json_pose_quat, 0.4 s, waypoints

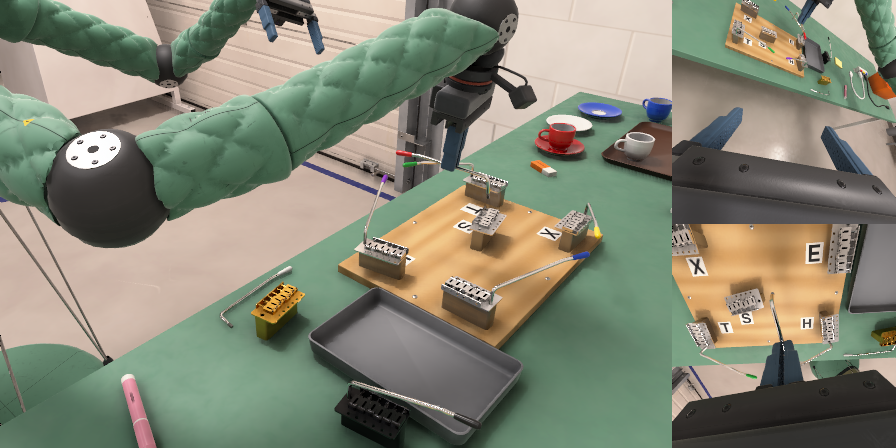R 932 -392 166, -6 10 -99, -69 -72 -3, 4. L 764 59 244, 13 -78 -61, -84 -41 35, 110. Camera 607 -1135 529, 17 84 -51, 98 -20 0
{"right": {"position": [0.932, -0.392, 0.166], "rotation": [0.036, -0.926, 0.372, 0.045], "gripper": 0.004}, "left": {"position": [0.764, 0.059, 0.244], "rotation": [0.355, 0.796, -0.412, 0.265], "gripper": 0.110}}

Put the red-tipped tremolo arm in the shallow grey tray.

{"right": {"position": [0.868, -0.536, 0.169], "rotation": [0.066, -0.898, 0.429, -0.076], "gripper": 0.000}, "left": {"position": [0.763, 0.058, 0.243], "rotation": [0.354, 0.797, -0.412, 0.265]}}
